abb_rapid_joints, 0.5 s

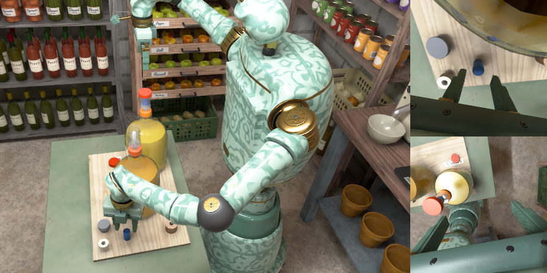R joints 128 55 -94 113 -111 128 -165, 402 -252 414, 0 0 -100, 0 -100 0, 110. L joints 74 31 -84 80 101 -97 -31, 529 186 79, -1 1 -100, -94 34 1, 44. Torso joints 332. Base. Camera 557 887 1068, -26 -71 -66, -96 27 8
T_ROB_R: MoveAbsJ [127.5,55.2,-94.4,113.4,-111.0,127.6,-165.4], vmax, fine, tool0;
T_ROB_R: g_MoveTo 110.0;
T_ROB_L: MoveAbsJ [74.0,31.3,-84.0,79.7,101.5,-97.5,-31.1], vmax, fine, tool0;
T_ROB_L: g_MoveTo 43.6;
Set_torso [332.2];
Set_base [0.0,0.0,0.0];

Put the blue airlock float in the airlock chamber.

T_ROB_L: MoveAbsJ [71.6,29.8,-84.0,77.0,98.5,-94.7,-33.2], vmax, fine, tool0;
